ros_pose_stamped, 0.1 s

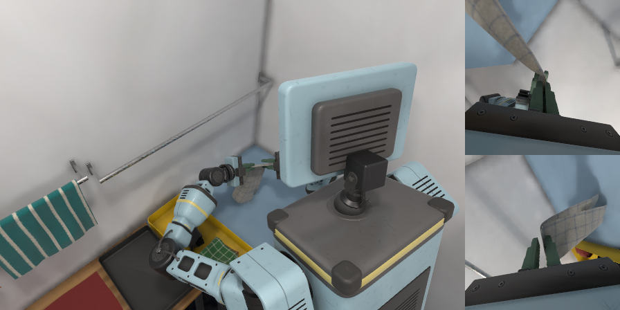R 525 -120 223, 82 31 -48, -55 21 -81, 13. L 520 -44 250, 13 -93 -34, 55 -22 81, 2. Base. Camera -122 456 1099, 60 -39 -70, -52 -85 2
right_pose: {position: {x: 0.5248, y: -0.1203, z: 0.2226}, orientation: {x: -0.596, y: 0.621, z: -0.201, w: 0.467}}
right_gripper: {position: 0.0127}
left_pose: {position: {x: 0.5195, y: -0.0444, z: 0.2496}, orientation: {x: 0.773, y: 0.272, z: -0.115, w: 0.562}}
left_gripper: {position: 0.0022}
base: {forward: 0.0000, left: 0.0000, turn_left: 0.000}

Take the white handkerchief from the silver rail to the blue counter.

right_pose: {position: {x: 0.5200, y: -0.1190, z: 0.2239}, orientation: {x: -0.610, y: 0.616, z: -0.209, w: 0.452}}
left_pose: {position: {x: 0.5133, y: -0.0417, z: 0.2492}, orientation: {x: 0.761, y: 0.274, z: -0.119, w: 0.576}}
left_gripper: {position: 0.0031}
